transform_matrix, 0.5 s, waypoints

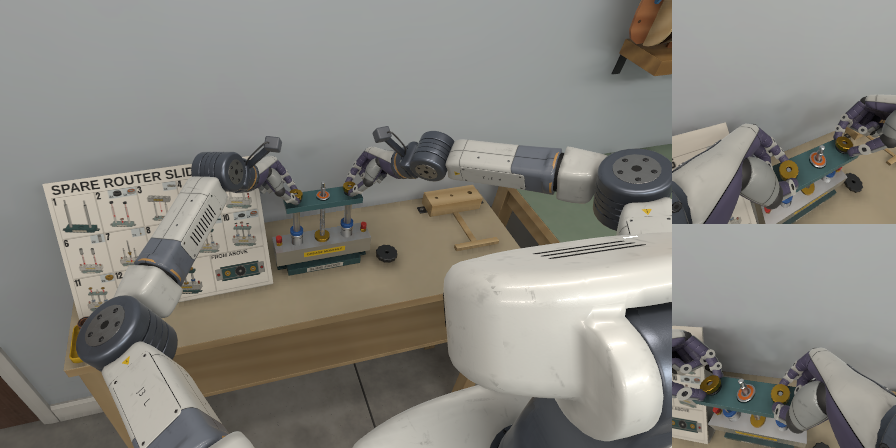R 734 -61 225, 9 59 -80, 99 -15 0, 10, tips 13 29 123, 15 66 126, 7 44 66, -10 40 59, -21 40 54. L 736 66 224, -9 -60 -80, -99 15 0, 12, tips 16 -28 124, 15 -64 125, 7 -45 63, -11 -43 56, -22 -42 51. Base. Camera -32 203 890, 69 -21 -70, -26 -97 4
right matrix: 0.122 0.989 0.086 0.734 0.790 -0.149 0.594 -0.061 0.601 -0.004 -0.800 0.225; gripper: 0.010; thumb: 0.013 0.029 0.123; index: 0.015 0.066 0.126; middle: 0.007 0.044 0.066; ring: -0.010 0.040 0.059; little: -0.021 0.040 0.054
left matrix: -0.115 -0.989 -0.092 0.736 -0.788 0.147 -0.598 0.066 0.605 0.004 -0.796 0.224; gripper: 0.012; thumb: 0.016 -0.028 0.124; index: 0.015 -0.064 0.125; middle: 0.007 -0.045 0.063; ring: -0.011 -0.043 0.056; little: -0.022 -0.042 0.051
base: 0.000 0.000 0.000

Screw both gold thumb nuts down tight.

right matrix: 0.400 0.867 0.298 0.731 0.689 -0.499 0.526 -0.062 0.604 -0.005 -0.797 0.225; gripper: 0.000; thumb: 0.018 0.050 0.117; index: 0.019 0.041 0.117; middle: 0.007 0.045 0.062; ring: -0.010 0.041 0.057; little: -0.022 0.042 0.051
left matrix: -0.122 -0.988 -0.095 0.734 -0.787 0.154 -0.598 0.067 0.605 0.002 -0.796 0.226; gripper: 0.000; thumb: 0.011 -0.050 0.116; index: 0.019 -0.041 0.117; little: -0.021 -0.041 0.051
